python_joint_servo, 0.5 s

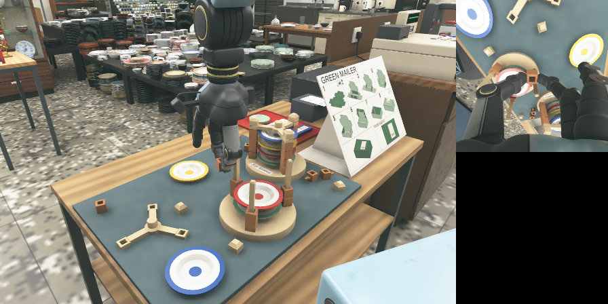R joints -24 33 -10 119 10 26 6, 614 158 153, 5 0 -100, 100 4 5, 16, tips 0 -21 175, 30 96 176, 0 18 177, -30 96 176. Torso joints 535. Camera 54 342 480, 83 -29 -47, -33 -94 0
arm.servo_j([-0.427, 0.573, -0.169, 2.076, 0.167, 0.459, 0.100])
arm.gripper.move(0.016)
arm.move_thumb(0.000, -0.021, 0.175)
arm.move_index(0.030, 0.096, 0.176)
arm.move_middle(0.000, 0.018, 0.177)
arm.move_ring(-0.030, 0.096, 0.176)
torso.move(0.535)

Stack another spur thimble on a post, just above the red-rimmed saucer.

arm.servo_j([-0.254, 0.425, 0.021, 2.248, 0.015, 0.428, -0.385])
arm.gripper.move(0.001)
arm.move_thumb(0.000, -0.009, 0.171)
arm.move_index(0.030, 0.095, 0.176)
arm.move_middle(0.000, -0.001, 0.169)
